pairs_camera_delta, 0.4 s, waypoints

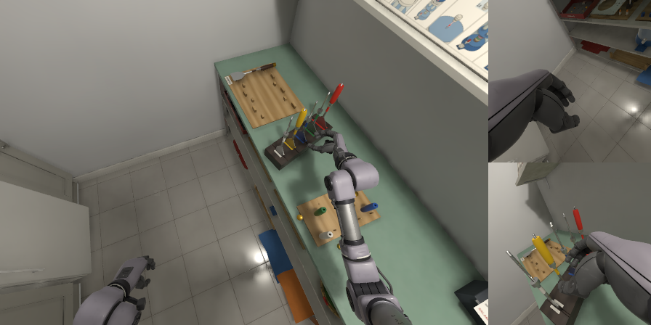R 266 -84 712, -64 -20 74, 61 -73 32, 40, tips 15 19 124, 23 75 125, 5 75 126, -11 40 66, -27 37 59. L -339 398 672, 3 62 79, 7 78 -62, 26, tips 15 -26 124, 22 -68 126, 5 -68 126, -11 -40 66, -27 -38 59. Base. Camera 851, 0 -44 -90

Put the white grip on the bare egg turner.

R: position x=+23 y=+145 z=-20 rotation rx=-15.0 ry=+16.5 rz=-7.6 grip=-1 thumb thumb_x=+0 thumb_y=+0 thumb_z=+0 index index_x=+0 index_y=+0 index_z=+1 middle middle_x=+0 middle_y=-1 middle_z=-1 ring ring_x=+0 ring_y=+0 ring_z=+0 little little_x=+0 little_y=+0 little_z=-1 | L: position x=+0 y=+0 z=+0 rotation rx=+0.0 ry=-0.1 rz=+0.0 grip=+1 thumb thumb_x=+0 thumb_y=+0 thumb_z=+0 index index_x=+0 index_y=+0 index_z=+0 middle middle_x=+0 middle_y=+0 middle_z=+0 ring ring_x=+0 ring_y=+0 ring_z=+0 little little_x=+0 little_y=+0 little_z=-1 | base forward=+0 left=+0 turn_left=+0.0
